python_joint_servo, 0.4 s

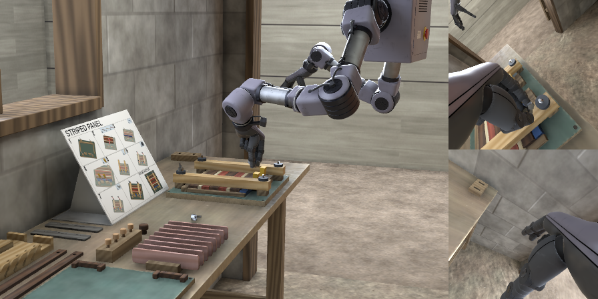R joints 6 20 122 17 -90 10, 480 -339 237, 0 0 -100, 100 0 0, 96, tips 15 -12 123, 26 105 124, 5 106 125, -16 106 122, -40 102 103. L joints -13 51 114 84 -80 -73, 327 357 127, 1 0 -100, -3 100 0, 10, tips 15 -32 125, 21 -56 126, 5 -56 126, -12 -42 56, -28 -40 51. Torso joints 582. Base. Camera -558 2257 597, 45 -87 -20, -89 -46 1
right.servo_j([0.106, 0.346, 2.133, 0.294, -1.566, 0.181])
right.gripper.move(0.096)
right.move_thumb(0.015, -0.012, 0.123)
right.move_index(0.026, 0.105, 0.124)
right.move_middle(0.005, 0.106, 0.125)
right.move_ring(-0.016, 0.106, 0.122)
right.move_little(-0.040, 0.102, 0.103)
left.servo_j([-0.231, 0.882, 1.988, 1.459, -1.395, -1.272])
left.gripper.move(0.010)
left.move_thumb(0.015, -0.032, 0.125)
left.move_index(0.021, -0.056, 0.126)
left.move_middle(0.005, -0.056, 0.126)
left.move_ring(-0.012, -0.042, 0.056)
left.move_little(-0.028, -0.040, 0.051)
torso.move(0.582)
base.move(0.000, 0.000, 0.000)

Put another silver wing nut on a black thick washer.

right.servo_j([0.106, 0.346, 2.132, 0.295, -1.565, 0.182])
left.servo_j([-0.159, 0.716, 1.974, 1.363, -1.637, -1.413])
left.gripper.move(0.000)
left.move_thumb(0.017, -0.049, 0.120)
left.move_index(0.020, -0.048, 0.123)
left.move_middle(0.005, -0.048, 0.122)
left.move_ring(-0.012, -0.043, 0.056)
